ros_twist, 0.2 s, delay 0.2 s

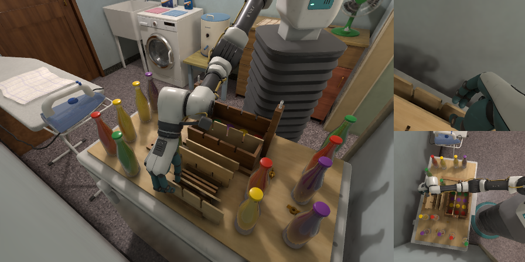R 597 -535 953, 11 16 -98, 83 -56 0, 17, tips 15 31 124, 24 63 125, 6 63 125, -10 41 66, -21 39 59. Base. Camera 876 -463 1425, -71 0 -70, 2 100 -3

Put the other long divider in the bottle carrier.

twist: {linear: {x: 0.000, y: 0.000, z: 0.000}, angular: {x: 0.00, y: 0.00, z: 0.00}}
gripper: {position: 0.018}
thumb: {thumb_x: 0.000, thumb_y: 0.000, thumb_z: 0.000}
index: {index_x: 0.000, index_y: 0.000, index_z: 0.000}
middle: {middle_x: 0.000, middle_y: 0.000, middle_z: 0.000}
ring: {ring_x: 0.000, ring_y: 0.000, ring_z: 0.000}
little: {little_x: 0.000, little_y: 0.000, little_z: 0.000}
cmd_vel: {linear: {x: 0.000, y: 0.000}, angular: {z: 0.00}}
